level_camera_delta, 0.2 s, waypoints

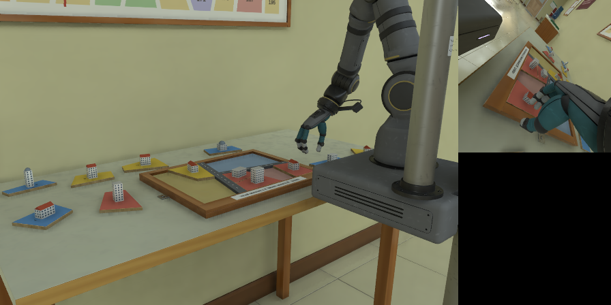R 236 304 1132, 0 100 0, -94 -1 -35, 30, tips 13 18 105, 18 60 105, 3 60 106. Base. Camera 378, 0 27 96, 100 0 0

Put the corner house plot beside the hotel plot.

R553504542500511499501t500500500i500500500m500500500 B500500500
